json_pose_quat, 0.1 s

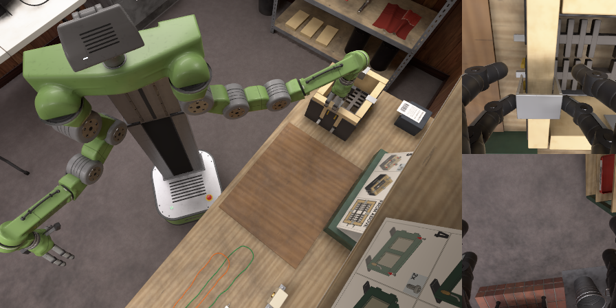R 374 -462 157, 0 0 -100, 89 46 0, 126, tips 18 -74 147, 18 74 147, -18 74 147, -18 -74 147. L 88 797 208, 0 1 -100, -58 81 1, 58, tips 19 38 147, 18 -37 147, -18 -28 149, -18 29 149. Base. Camera 674 189 1305, -39 8 -92, 26 96 -3
{"right": {"position": [0.374, -0.462, 0.157], "rotation": [0.002, 0.517, 0.856, 0.000], "gripper": 0.126, "thumb": [0.018, -0.074, 0.147], "index": [0.018, 0.074, 0.147], "middle": [-0.018, 0.074, 0.147], "ring": [-0.018, -0.074, 0.147]}, "left": {"position": [0.088, 0.797, 0.208], "rotation": [0.002, -0.307, 0.952, 0.005], "gripper": 0.058, "thumb": [0.019, 0.038, 0.147], "index": [0.018, -0.037, 0.147], "middle": [-0.018, -0.028, 0.149], "ring": [-0.018, 0.029, 0.149]}, "base": [0.000, 0.000, 0.000]}

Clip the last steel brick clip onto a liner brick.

{"left": {"position": [0.089, 0.797, 0.194], "rotation": [0.002, -0.306, 0.952, 0.006], "thumb": [0.019, 0.037, 0.147], "middle": [-0.018, -0.016, 0.146], "ring": [-0.018, 0.017, 0.147]}}
